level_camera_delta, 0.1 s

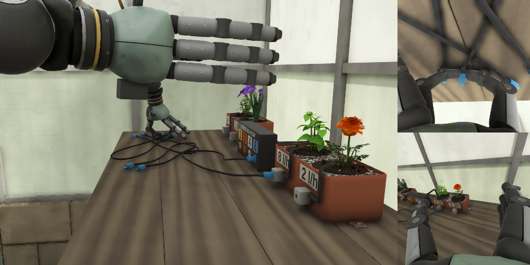R 32 -16 427, 86 7 50, 50 5 -87, 126, tips 0 -75 145, 23 74 147, 0 74 147, -23 74 147. L -145 276 1337, 14 96 23, -95 7 29, 6, tips 0 11 128, 23 -103 129, 0 -12 129, -23 -103 129. Base. Camera 1099, 0 19 98, 100 0 0

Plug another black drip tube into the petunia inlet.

R501500501 L501496502501501501494t500478482m500534469r500500500 B500500500
